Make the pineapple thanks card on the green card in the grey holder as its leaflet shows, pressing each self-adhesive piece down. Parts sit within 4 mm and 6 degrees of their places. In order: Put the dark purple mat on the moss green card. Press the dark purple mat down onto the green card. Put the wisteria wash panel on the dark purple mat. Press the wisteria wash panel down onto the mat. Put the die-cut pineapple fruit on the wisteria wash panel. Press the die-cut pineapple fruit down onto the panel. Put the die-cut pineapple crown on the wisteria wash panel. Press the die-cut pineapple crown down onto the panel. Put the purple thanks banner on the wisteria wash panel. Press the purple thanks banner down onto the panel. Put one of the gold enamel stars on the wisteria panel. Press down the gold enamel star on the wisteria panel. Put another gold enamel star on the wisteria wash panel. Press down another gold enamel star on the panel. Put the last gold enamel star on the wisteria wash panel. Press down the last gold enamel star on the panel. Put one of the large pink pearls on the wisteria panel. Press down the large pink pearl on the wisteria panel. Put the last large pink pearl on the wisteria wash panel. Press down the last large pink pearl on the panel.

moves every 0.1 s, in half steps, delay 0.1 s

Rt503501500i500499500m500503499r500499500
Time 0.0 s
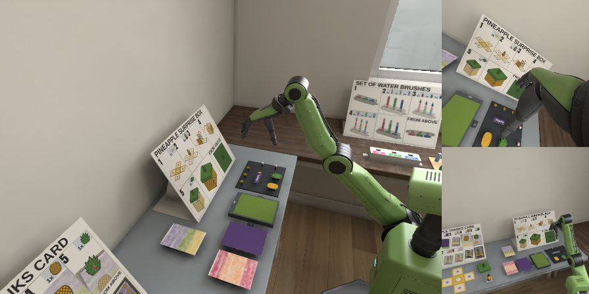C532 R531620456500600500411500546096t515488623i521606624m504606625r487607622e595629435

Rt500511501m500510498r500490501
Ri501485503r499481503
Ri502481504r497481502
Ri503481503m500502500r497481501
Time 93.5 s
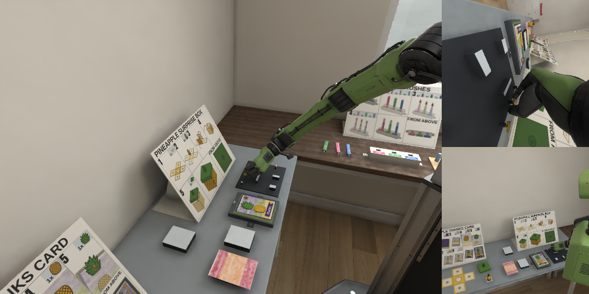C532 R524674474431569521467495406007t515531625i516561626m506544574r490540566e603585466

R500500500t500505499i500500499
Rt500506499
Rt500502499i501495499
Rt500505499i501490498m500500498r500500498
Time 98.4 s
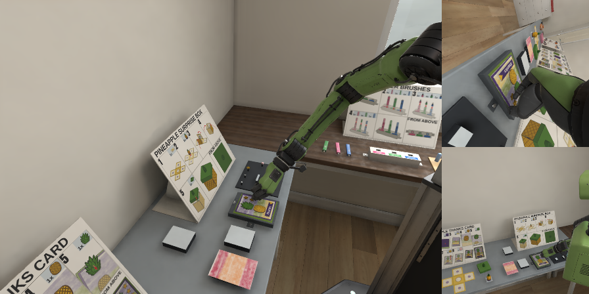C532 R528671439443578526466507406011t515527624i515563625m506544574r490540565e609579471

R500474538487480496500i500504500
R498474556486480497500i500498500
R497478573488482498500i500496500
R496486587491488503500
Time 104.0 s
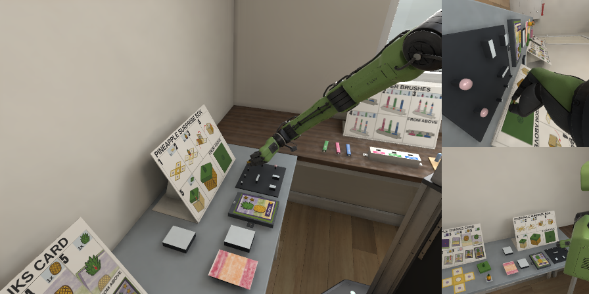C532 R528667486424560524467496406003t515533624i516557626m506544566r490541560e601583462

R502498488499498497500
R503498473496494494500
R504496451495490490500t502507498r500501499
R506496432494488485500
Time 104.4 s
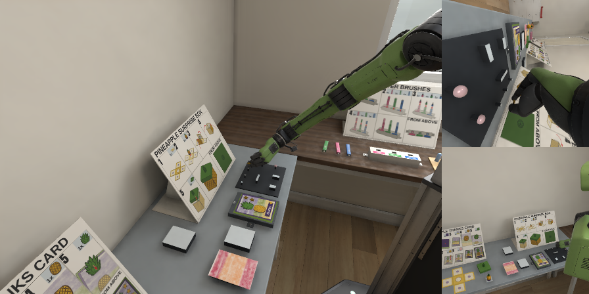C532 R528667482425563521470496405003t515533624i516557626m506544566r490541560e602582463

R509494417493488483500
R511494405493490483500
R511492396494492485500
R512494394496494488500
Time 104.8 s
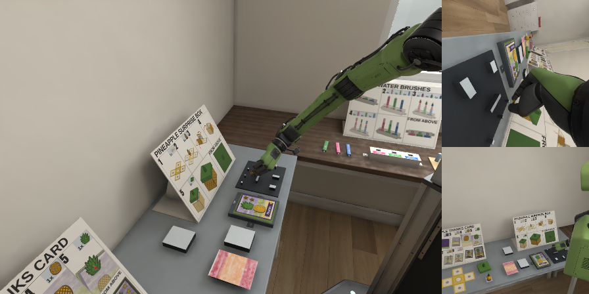C532 R530667464431572512477495403002t516534624i516558626m506544566r490542559e607575469

R512496396497500491500t500506498
R511498398496506492500
R511502409497510495500
R509504423499512497500
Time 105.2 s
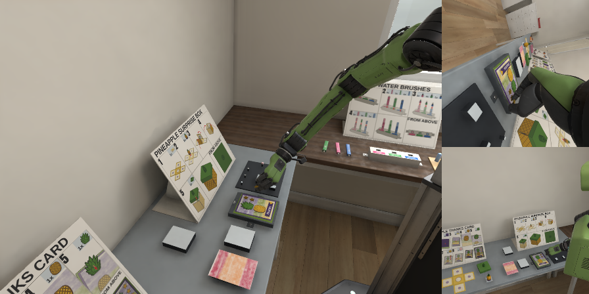C532 R532667443437576512475494403002t516533624i516558626m506544566r490542559e611573470

R504508449501512498500
R503510473503510499500
R501514490502506501500
R501518496501502504500
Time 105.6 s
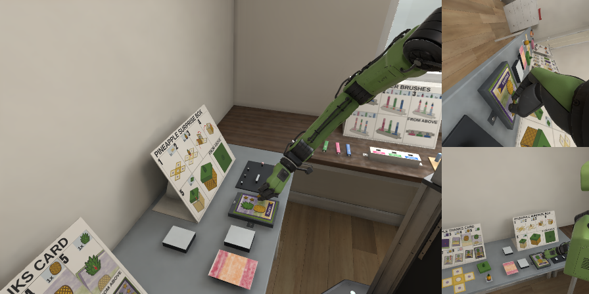C532 R533669434439577517468495405002t516533624i516558626m506544566r490542559e615578466

R502516501501502504500
R502512501
R500506500499500502500
hold
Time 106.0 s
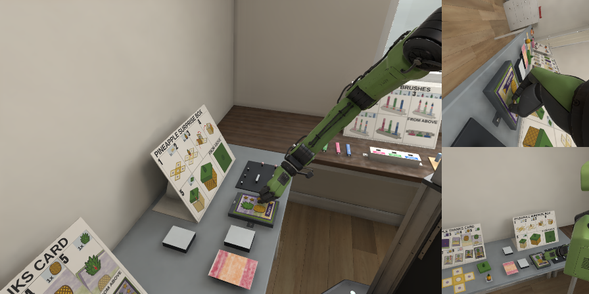C532 R533672434437576519466495406002t516533624i516558626m506544566r490542559e617582463

hold
Rt501504499i501496499
Rt500501500i500498500
Rt500499500i500501500
Rt500498500i500502500
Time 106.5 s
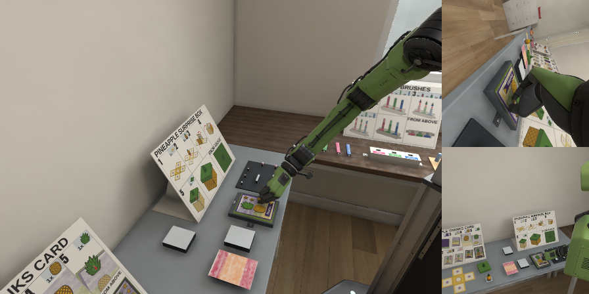C532 R533672434437575518467494406003t515533624i516557626m506544566r490542559e617583463

Rt500497500i499504500
Rt500497500i499504500
Ri500504500
Rt501497500i500504500
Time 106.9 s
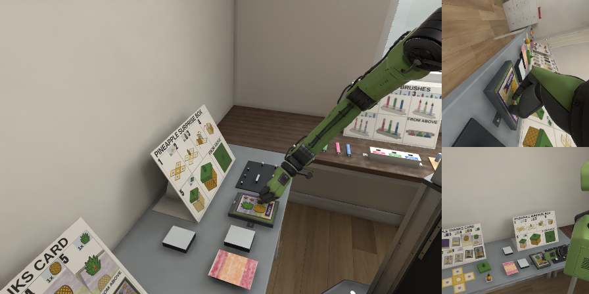C532 R533672434437575518466494406007t515530624i515560626m506544566r490542559e617583463

hold
hold
R501498498503500499500t501500500i499502500
R499490497508500496500t500503500i499501500
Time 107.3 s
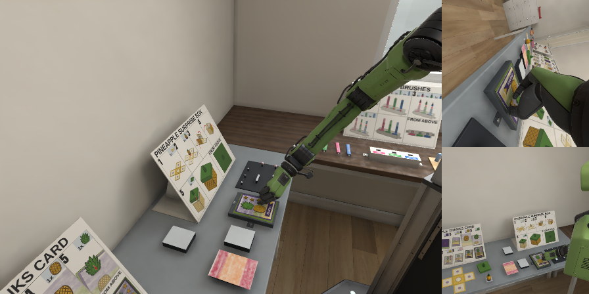C532 R533672434437575518466495406011t515528624i516563626m506544566r490542559e617583463

R500482500515500494500i499502500m500500501r500500501
R504484514515500492500i500501500m500499503r500499504
R508494528515498492500t499500500i500500499m500499505r500499505
R507506523509500497500i500499500m500500505r500499505
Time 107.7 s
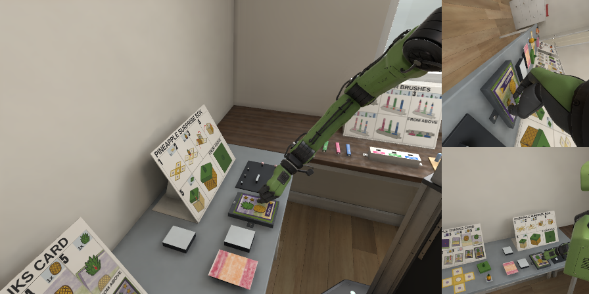C532 R533670434439576523467502406009t516530624i515564626m506544567r490542559e616579466

R503514509504502501500m500500505r500499503
R503512499m500500502r500499502
Rm500500502
R503506503501502498500
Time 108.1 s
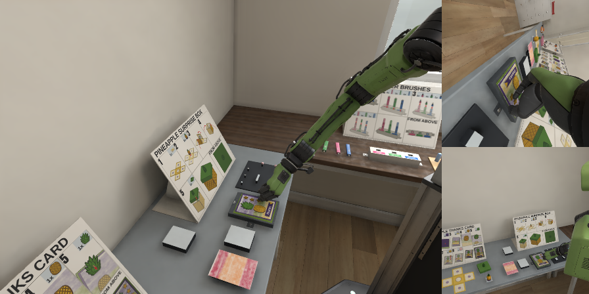C532 R534671437440575527467508406007t515530624i515562625m507543573r490540565e616579466

Ri499504501
hold
Rt500497500i499508501
R506500508496498499500i499509501
R508492515492492499500i499510501r500500501
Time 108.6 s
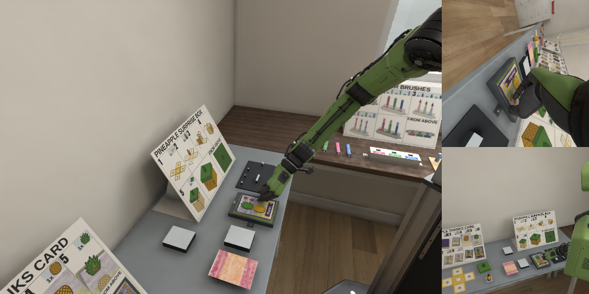C532 R534671437440575527466507406008t515529624i515561625m507543574r490540565e616579466

R511482525487486500500i499509501
R515476537485480499500i500502500
R523476556486478497500i500497500
R531478571489480496500i500496500
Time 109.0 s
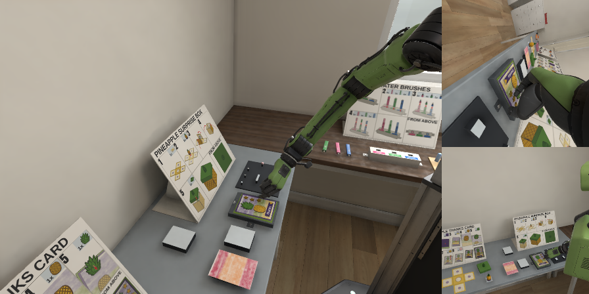C532 R536668442439577516475500403015t515527624i515571626m507543574r490540566e614573470

R533484583489484496500
R536490588491488497500i500498500
R535494590492494499500
R538496589494500504500
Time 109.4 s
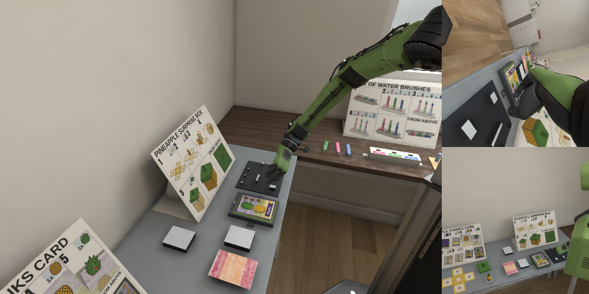C532 R542665455439579503486493401013t515527624i515567626m507543574r490540566e610566474

R538500587497506508500
R541502585499508510500
R536506582501510511500
R534510575502514513500
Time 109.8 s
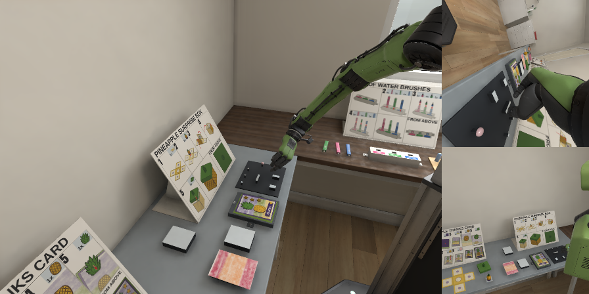C532 R551664476436577501485488402013t515527624i515567626m507543574r490540566e612569472

R526512555504514514500
R520510536504514514500
R510508520503510509500
R506506508500508506500
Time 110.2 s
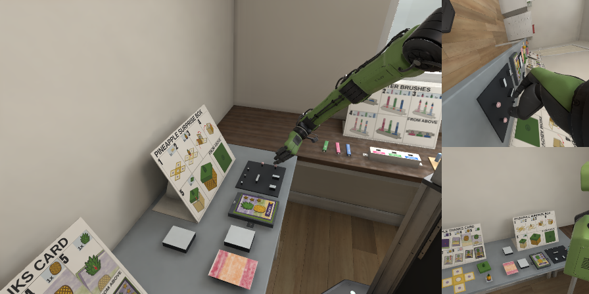C532 R557666488429570507478488403013t515527624i515567626m507543574r490540566e611579466

hold
hold
R500500500502500501500
hold
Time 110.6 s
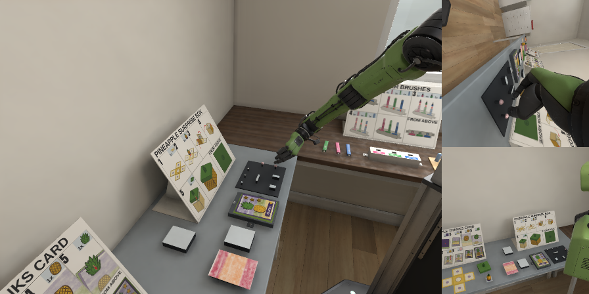C532 R557666489428568510475487404013t515527624i515567626m507543574r490540566e610582464

hold
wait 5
R502504501503502499500
R502512501503504499500
R503520499505508497500
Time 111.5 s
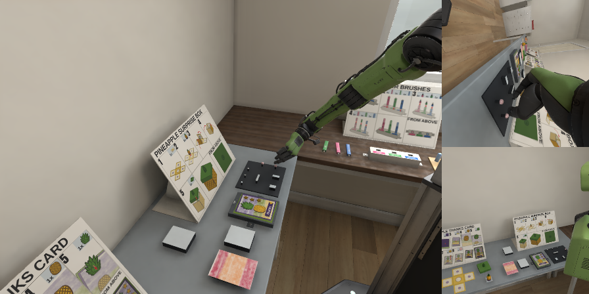C532 R557667490428568511475488404013t515527624i515567626m507543574r490540566e611582464

R501526498507508498500
R501526498507508498500
R501524498505506497500
R500516500505504497500
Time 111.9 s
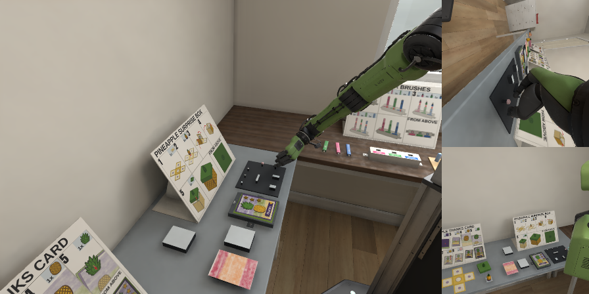C532 R558672489429569517469492405013t515527624i515567626m507543574r490540566e611584462

R500510500
hold
R500502500
hold
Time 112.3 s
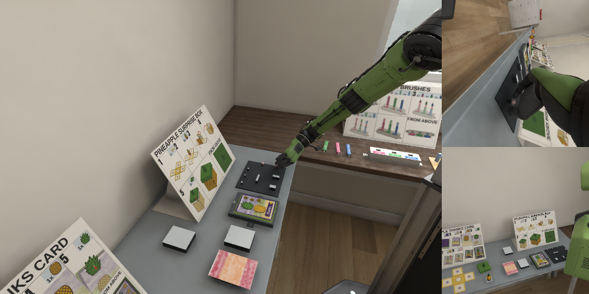C532 R558674489431569520467495406013t515527624i515567626m507543574r490540566e611584461

hold
hold
hold
R502500501
R502500501500502500500
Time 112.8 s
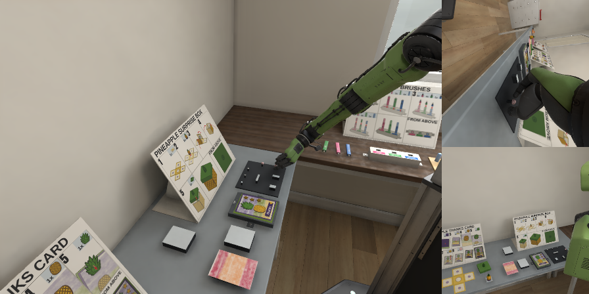C532 R558674490430569520467495406013t515527624i515567626m507543574r490540566e611585461

hold
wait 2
Rt501504501i501493500
hold
Rt501504500i501493499
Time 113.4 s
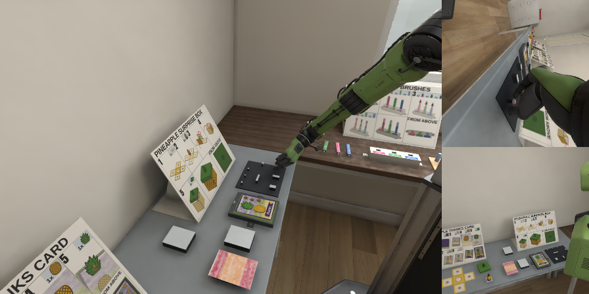C532 R558674490431569520467494406012t515527624i515565626m507543574r490540566e611585461

Rt500506500i501493500
Rt500506500i500498500
hold
Rt500506500i500500499
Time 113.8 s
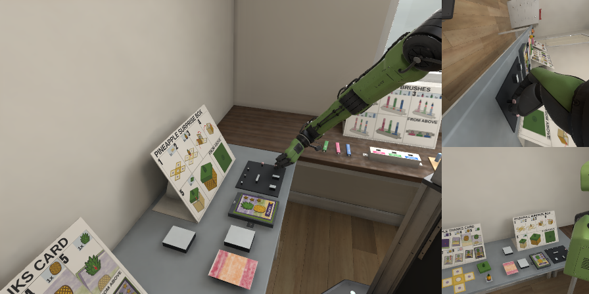C532 R558674490431569520467494406002t515534625i516559627m507543574r490540566e611585461

Rt500502499i501495499
Rt500506498i501490498m500500499r500500498
Ri501489497m500500497r500500497
R500496500500500500500i501491497
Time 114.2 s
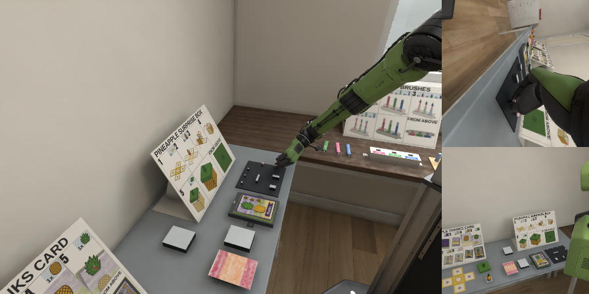C532 R558674490431569520467494406000t515536625i516559626m507543574r490540566e611585461

R499490502498498499500m500500497r500500497
R499484502496496499500m500500497r500500497
R497480495495492496500m500500497
R491478482494488492500t501507498m500500497r500501498
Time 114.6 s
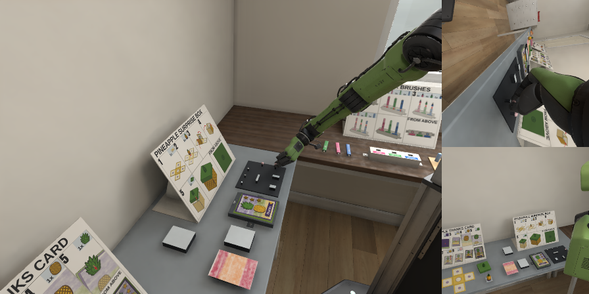C532 R558672490431570517469493405000t515535625i516557626m507544569r490540561e611584462

R485474463493482489500
R479474442491480489500
R474476422491480491500i501494498m500500499r500501499
R469480410492482493500
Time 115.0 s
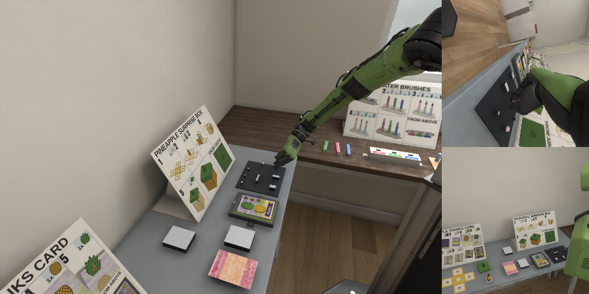C532 R554668481435576505480490403000t515535625i516557626m507544567r490541560e613575469

R467484404493486496500
R467488403494490498500
R470492401498494499500
R470494401499498502500
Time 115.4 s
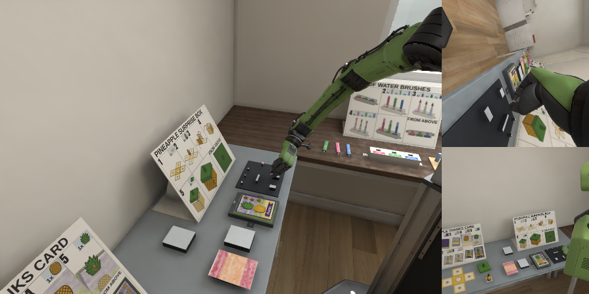C532 R547665460437577496489486402000t515536625i516558626m507544567r490542559e613569473

R469496403501502504500
R470500401500506506500
R470502401500510506500
R470504399500514506500
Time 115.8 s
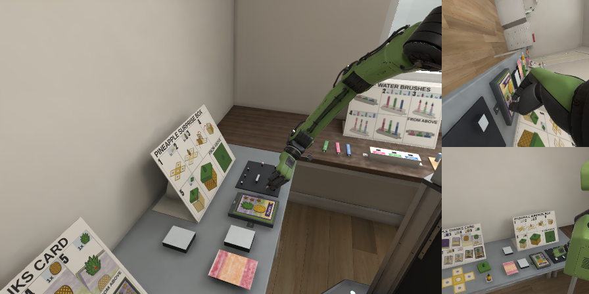C532 R542665443435576498487486402000t515536625i516558626m507544567r490542559e614570472

R468506399502518507500
R472510408504520506500
R477512425508518503500
R484510448510514501500
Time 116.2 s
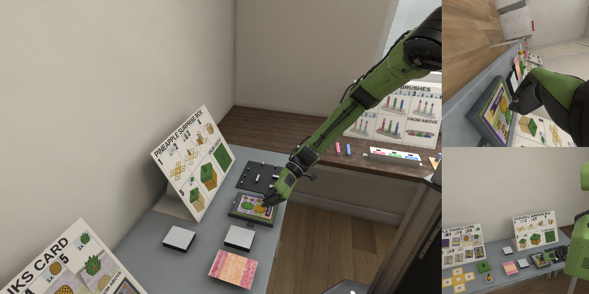C532 R534666421431572510474488404000t515536625i516558626m507544567r490542559e619582463

R492508472509508499500
R497510489507506498500
R501514496
R503518499502502501500
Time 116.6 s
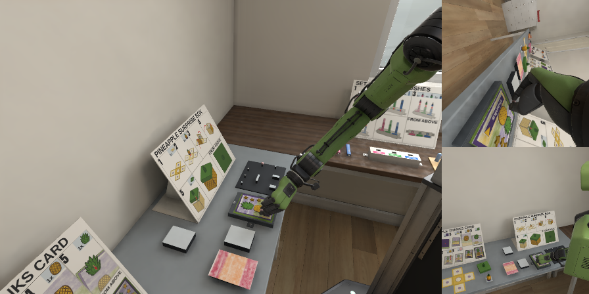C532 R533669416432571518468494406000t515536625i516558626m507544567r490542559e622588457

R500514500
R498508499
R500504500500500500500
hold
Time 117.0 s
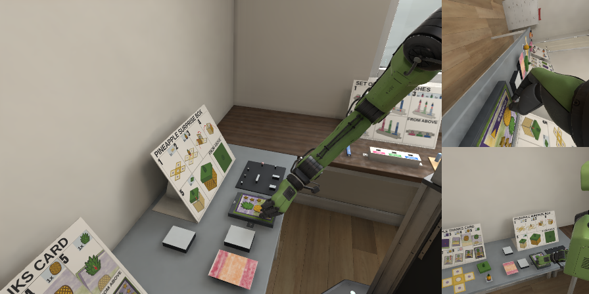C532 R533671416432571519467494406000t515536625i516558626m507544567r490542559e623591454

hold
Rt502506498i501495499
Rt501503499i500498499
Rt500500501i500499500
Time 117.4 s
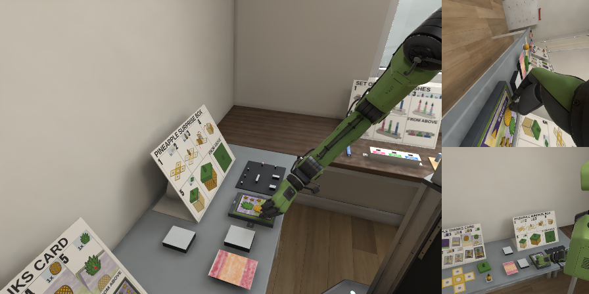C532 R533671416432571519467494406000t515536625i516558626m507544567r490542559e623591454

Rt500498500i500501499
Rt500497500i500502500
Rt500496500i499504500
Rt500495500i499505500m500500502r500499502
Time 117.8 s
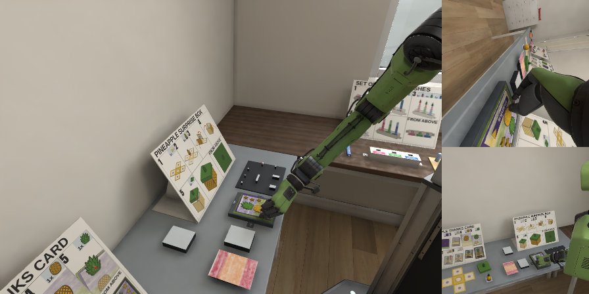C532 R533671416432571519467494406003t514533625i516560626m507544567r490542559e623591454

Rt501496500i499503500m500500504r500499504
Rm500500505r500499505
Rt502498499m499500505r500499504
Rm499500502
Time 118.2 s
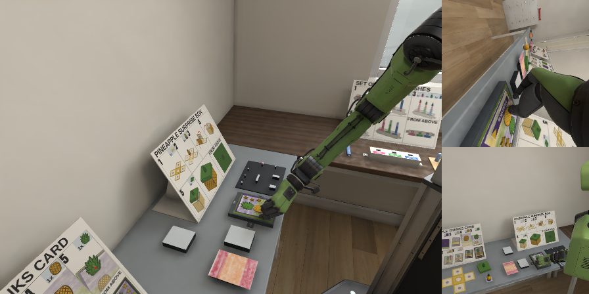C532 R533671416432571519467494406009t514530625i515564626m507544571r490541564e623591454

R500496500503500497500m500500502r500500502
R499486497513500494500t502500500r500500501
R503484505518500491500t500501501
R510488520518498491500
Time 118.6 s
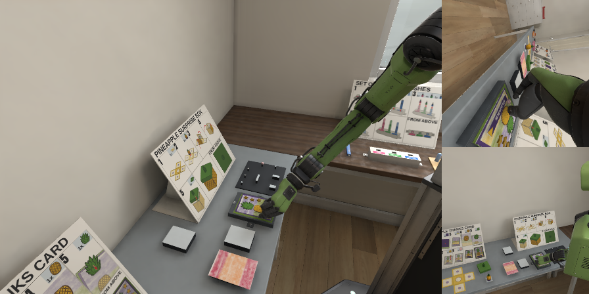C532 R533670416434571524466500406010t516529624i515564626m507543574r490540566e623590455

R513500525513498494500t499501500
R508512515505500497500
R503516503t500501500
hold
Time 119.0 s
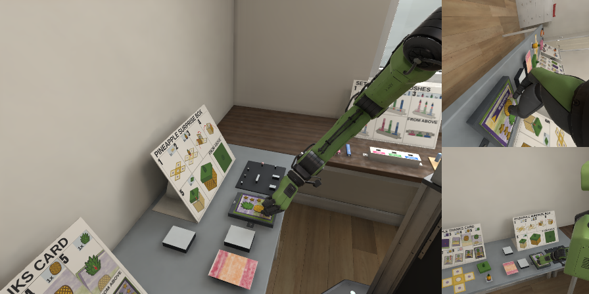C532 R535670420436572528467508406008t515530624i515563626m507543574r490540566e623588457

hold
Ri500503500
hold
Ri500504501
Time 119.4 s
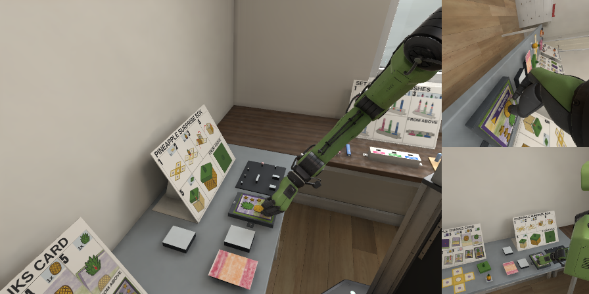C532 R534670419436571528467507406007t515530625i516561625m507544574r490540566e623589456

R503500505498500499500t500497500i499508501
R503490509494496500500i499509501
R505478523489490501500i499509501
R505466542484484499500i500502500
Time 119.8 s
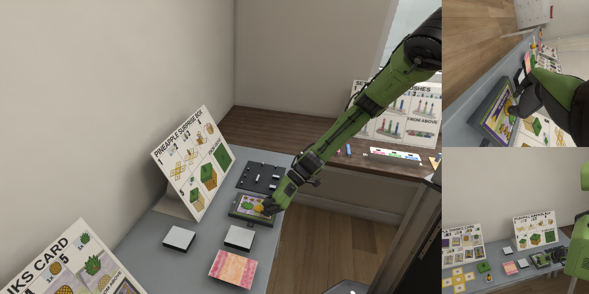C532 R535669421435572525468505405013t515528625i515568626m507544574r490540566e622587458

R508466566485478495500i500498500
R508472585488474492500i500497500
R506480595490476492500
R507486599492480493500
